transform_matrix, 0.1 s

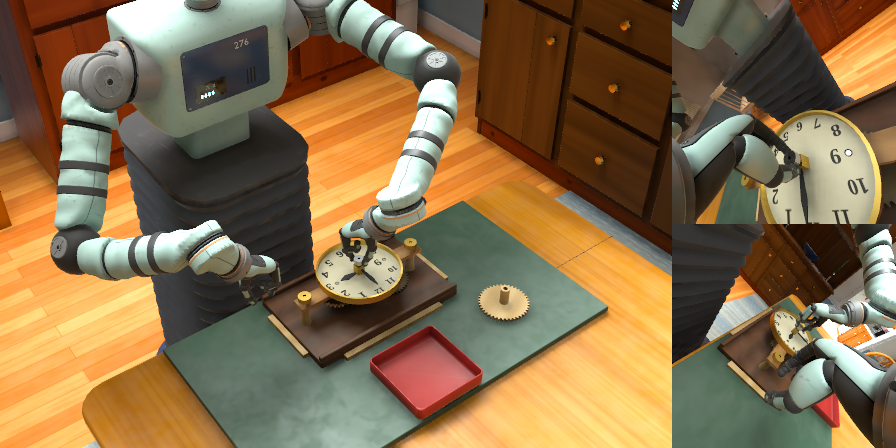R 413 -147 151, 0 1 -100, 0 100 1, 14, tips 13 21 104, 13 58 105, 5 36 62. L 415 67 125, 0 1 -100, 90 43 1, 7, tips 11 -26 104, 13 -52 105, 5 -37 53. Base. Camera 1453 -682 1264, -64 43 -63, 58 81 -3
right matrix: -1.000 0.005 0.000 0.413 0.005 1.000 0.006 -0.147 0.000 0.006 -1.000 0.151; gripper: 0.014; thumb: 0.013 0.021 0.104; index: 0.013 0.058 0.105; middle: 0.005 0.036 0.062
left matrix: -0.434 0.901 0.004 0.415 0.901 0.434 0.010 0.067 0.007 0.008 -1.000 0.125; gripper: 0.007; thumb: 0.011 -0.026 0.104; index: 0.013 -0.052 0.105; middle: 0.005 -0.037 0.053
base: 0.000 0.000 0.000

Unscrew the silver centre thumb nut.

right matrix: -1.000 0.005 0.000 0.413 0.005 1.000 0.005 -0.147 0.000 0.005 -1.000 0.151; thumb: 0.013 0.020 0.104; middle: 0.005 0.036 0.063
left matrix: -0.783 0.622 0.005 0.414 0.622 0.783 0.005 0.069 0.000 0.007 -1.000 0.125; gripper: 0.000; thumb: 0.016 -0.040 0.099; index: 0.015 -0.038 0.100; middle: 0.005 -0.037 0.054
